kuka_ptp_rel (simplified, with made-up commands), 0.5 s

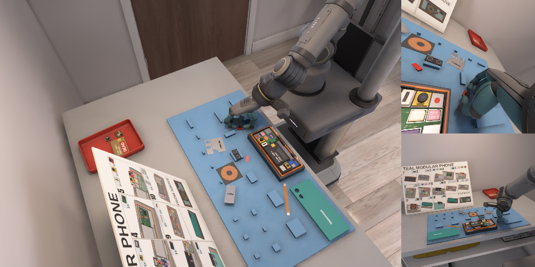R joints 36 -17 64 139 -31 28 89, 388 106 827, 6 10 -99, 85 -53 0, 8, tips 15 25 91, 15 54 92, 5 37 62. Torso joints 410. Base. Camera 684 509 1490, -23 -54 -81, -89 45 -4

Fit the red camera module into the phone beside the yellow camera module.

GRIP(1.3)
SET_thumb({thumb_x -0.1, thumb_y 2.8, thumb_z -0.4})
SET_index({index_x 0.0, index_y -5.2, index_z -0.1})
